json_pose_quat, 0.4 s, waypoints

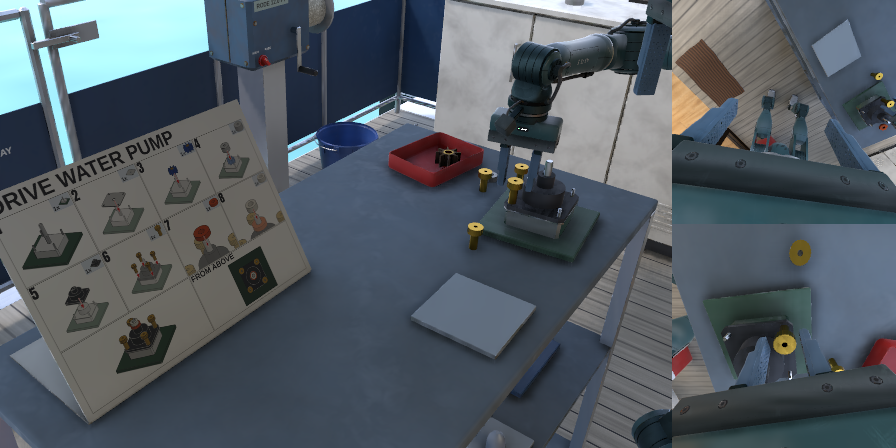R 452 -325 962, 1 0 -100, 86 -51 0, 38. L 472 89 1267, 0 0 -100, 0 -100 0, 110. Base. Camera 860 672 1510, -8 -85 -53, -100 9 1
{"right": {"position": [0.452, -0.325, 0.962], "rotation": [0.001, 0.870, 0.493, 0.004], "gripper": 0.038}, "left": {"position": [0.472, 0.089, 1.267], "rotation": [0.000, 1.000, 0.000, 0.000], "gripper": 0.110}, "base": [0.000, 0.000, 0.000]}

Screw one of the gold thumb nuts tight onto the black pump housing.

{"right": {"rotation": [0.003, 0.539, 0.842, 0.002]}}
